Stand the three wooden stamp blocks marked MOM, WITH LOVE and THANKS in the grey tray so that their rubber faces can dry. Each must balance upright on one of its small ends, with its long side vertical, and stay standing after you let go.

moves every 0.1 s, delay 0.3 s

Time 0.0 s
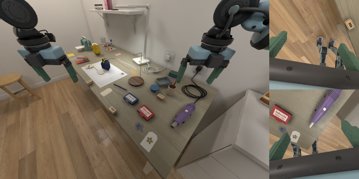C542 R560557321500600500600500494110e614514268 L424557326500600501600500495110e381499261

hold
R500503500e501512504 L500503500
R500511500e503533510 L500511500e502505500
R500520501499500500500e503549514 L500519501499500500500e503510500
R500525501e501553514 L500524501e502515501
R500527500e500552512 L500527500e500518501
R500524500e499545510 L500524500e500517501
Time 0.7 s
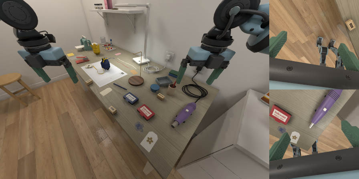C542 R560557320500600500600500494110e615522271 L424558325500600500600500495110e382498261

R500520500e498540509 L500520500e499517500
R500516500e497535509 L500515500e499516499
R500509499501500500500e498525507 L500508499501500500500e500512497
R500502499
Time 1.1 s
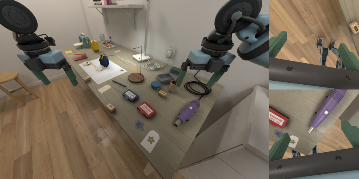C542 R559559318500600499600500494110e614533273 L424560322500600500600500495110e382496259

hold
hold
hold
hold
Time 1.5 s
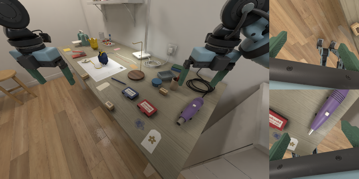C542 R559556316500600501600500494110e614535273 L424556321500600501600500495110e382495256

R498501500499503500460 L499501502501501500460
R495501500498507500460e497492501 L499501504502502500460
R491502500497512500460e497484500 L498503507503504500460
R487502500497516501460e495481501 L497504511505505500460
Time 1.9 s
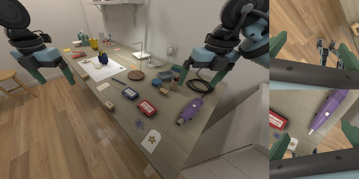C542 R559556316500600500600500492107e613535273 L424557321500600502600500494109e382495256

R482504500496518501469e493483503 L495505515506505499468
R478504500496519501500e489480503 L494505519506505499500
R475506500496519502500e487483505 L493507522506506499500
R473506501496519502500e485492508 L493508523506506499500
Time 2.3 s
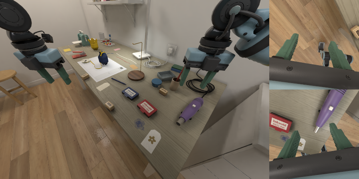C542 R553558316499600495596499471050e611528274 L423559326501600508599500488051e381496257

R473506501497519502500 L493508524506505499500
R472508500497518503500 L494511524505505499500
R472509500497518503500 L494512524506506499500
R472510500497518503500 L493512524506506498500
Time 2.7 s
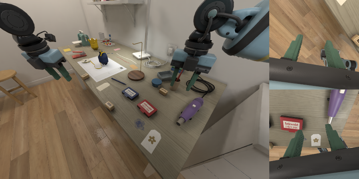C542 R542560317495599490583499444048e605523277 L420562336504599516598500479048e380500260

R472511500497519503500 L492513523506505498500
R472511500497519503500 L493515523506505498500
R473512500498518504500 L494516524506506498500
R473513500498518504500 L493516524506506498500
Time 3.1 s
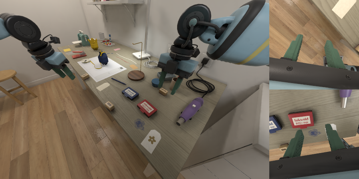C542 R530564317487598488564499423048e599525281 L417567346508597524596500471048e380504264

R472515499498518504500 L493515524506505498500
R472515500499519504500 L493515524505505498500
R472514500499519504500 L494514524505505498500
R472513500499518504500 L494513524506505498500
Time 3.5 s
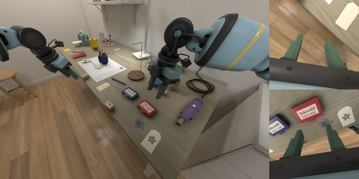C542 R517570317479597490540499409048e595528284 L414574357513594531593500463048e380511268

R473512500499518504500 L493512523506506498500
R472512500499519504500 L493511523506506497500
R472511500500519504500 L493509524505505497500
R472510500500518504500 L493508524505505497500
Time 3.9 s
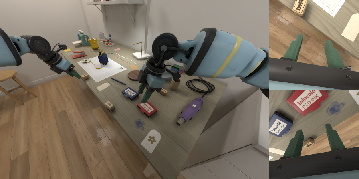C542 R505576317471596495513499401048e590531286 L411580367519591537589500455048e382517273

R473509500501518505500 L494507522505506497500
R473508500501519505500 L494506520505506497500
R472507500501519504500 L495505517505505497500
R472506500501519504500 L496504513505505497500
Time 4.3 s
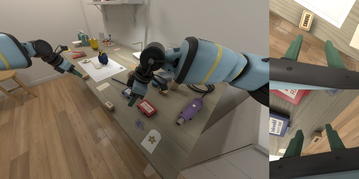C542 R493581317465594505485499401048e584532288 L408583377526587542585499448048e385525279

R474505500502518504500 L498502509504504498500
R477505500502518503500 L498501505503502499500
R481504500502519503500 L499501502502501499500
R485503500502518504500e484493501
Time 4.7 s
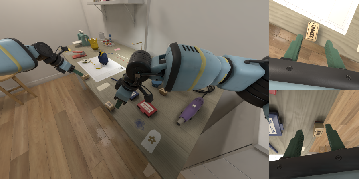C542 R481583317463591517458500409048e576532290 L406585383533583545581499441048e388531282

R490502500502514503500 L500500500
R494500500501509502500
R498500500501505501500
hold
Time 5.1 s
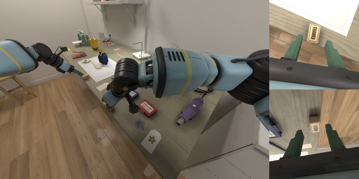C542 R474585317464589529436500423048e570529290 L406585384534582546580500441048e387532282

hold
R498506501502500502500 L501505502501500499500
R496513503504500505500 L502511503503499498500
R495519505507500508500 L502517504504499497500
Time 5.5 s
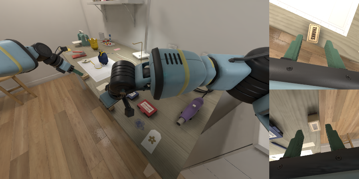C542 R474585317465588531433500426048e569529290 L406585384534582546580500441048e387532282

R495520505508500509500 L502518504505499497500
R496518502507499508500 L502517503504499497500
R498514501505499505500 L501513502503500498500
R499510501502500503500 L500509501
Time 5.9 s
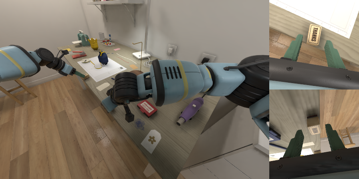C542 R472592319456581539433500426048e571535291 L407591385537578551581500442048e386536281

R500506500 L500505500
R501503500 L501502500
hold
R500500500 L500500500
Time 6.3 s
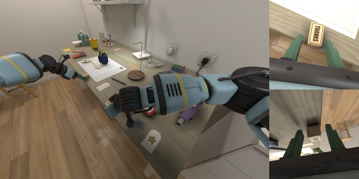C542 R471596319452577542433499425048e573540291 L407595386538576553581500442048e386539281

hold
R500500500500500500460 L500500500500500500460
R500500500500500500460 L500500500500500500460
R500500500500500500460 L500500500500500500460
R500500500500500500468 L500500500500500500472
hold
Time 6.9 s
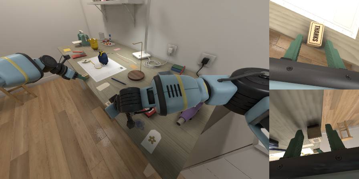C542 R471597319452577542433499425039e573541291 L407596386538576553581500442035e386539281

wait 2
R500498500500499499500 L500498500
R502496500499498498500e501490499 L500496500
R506493499497495496500 L502493498500503500500
R511490499495491493500 L506490496500506499500
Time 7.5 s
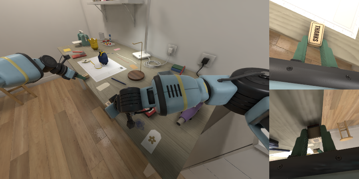C542 R471597319452577542433500425027e573540291 L407596386538576553581500442027e385539281

R517487501494489491500 L509490494500508500500
R522483504493487490500 L512489491500509500500
R527482506493486489500 L517490487500510500500
R530482509494486489500 L520491485500511500500
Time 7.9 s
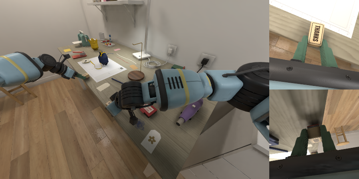C542 R475594319455583533441500419027e575534290 L409593385541576551578500437027e385539281

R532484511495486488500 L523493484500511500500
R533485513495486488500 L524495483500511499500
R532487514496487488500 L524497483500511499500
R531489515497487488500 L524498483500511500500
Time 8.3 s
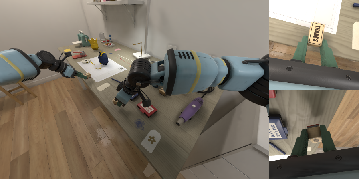C542 R487586322464592516459500409027e580529289 L416589379548576544567500426027e383536279

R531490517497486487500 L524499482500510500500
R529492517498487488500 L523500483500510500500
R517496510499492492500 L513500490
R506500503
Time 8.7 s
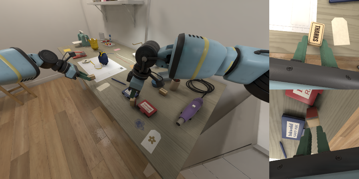C542 R501581329479598505479500402000e579526288 L427588372555576536554500416027e381535277

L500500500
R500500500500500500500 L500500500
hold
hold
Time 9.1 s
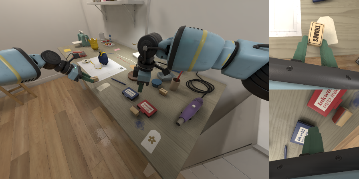C542 R507579332488599501488500401000e578526288 L432588368557576532548500412027e381535277

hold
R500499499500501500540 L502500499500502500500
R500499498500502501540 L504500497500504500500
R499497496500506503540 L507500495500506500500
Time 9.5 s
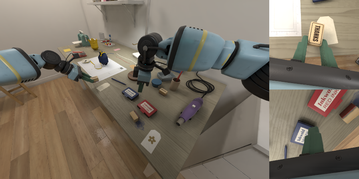C542 R507579332488599501489499401000e578526288 L432588368557576532548500412027e381535277

R499497493501511504530 L510500493500507500500
R499497488502514506500 L514500490500508500500
R499497484502516506500 L517500487500509500500
R498497480502517506500 L520500485500509500500
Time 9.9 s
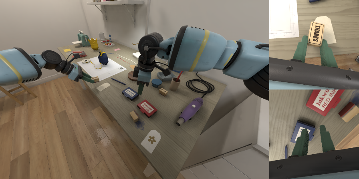C542 R507578331485599502482499402039e581525288 L434588367559576528542500409027e382535278

R497499477502516506500 L522501484500509500500
R498500475503516506500 L522502484500509500500
R498501475503516506500 L522504484499509500500
R498503475503516506500e511492493 L522505484499509499500
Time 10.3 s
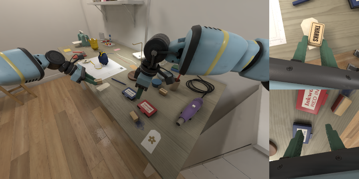C542 R506577323478597510459500409048e589523285 L442588361562576520530501405027e382535278

R497507475503516505500e508491494 L522506484500508499500
R498511476504516505500 L521506484500508500500
R498513478504516504500 L519506486500509500500
R499513483504517504500 L515505489500509500500
